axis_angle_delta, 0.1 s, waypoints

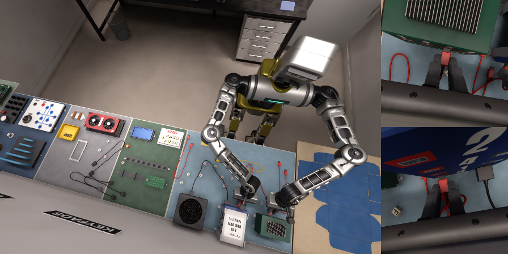R 612 -73 906, 44 -1 -90, -4 -100 0, 14. L 617 75 946, 44 -2 -90, -4 -100 1, 14. Base. Camera 597 -295 1935, -33 -11 -94, -20 98 -5

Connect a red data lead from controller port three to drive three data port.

right position: 1.5 -0.1 -0.1; rotation: -0.15 -0.99 0.01 1.9; gripper: 0.0
left position: 1.5 -0.1 0.0; rotation: -0.01 -1.00 0.01 2.2; gripper: 0.0
base: 0.0 0.0 0.0
